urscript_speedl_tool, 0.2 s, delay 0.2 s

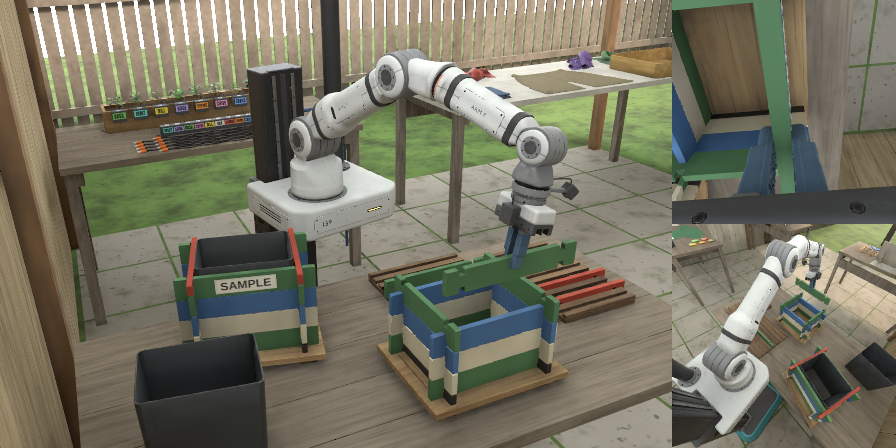R 317 580 1086, -18 98 -7, 39 0 -92, 11. Base. Camera 880, -1 41 91, 100 3 0

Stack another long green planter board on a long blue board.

speedl(in_tool([-0.018, 0.001, 0.103, 0.00, 0.00, 0.00]), a=5)
rq_move(254)
set_base([0.000, 0.000, 0.00])
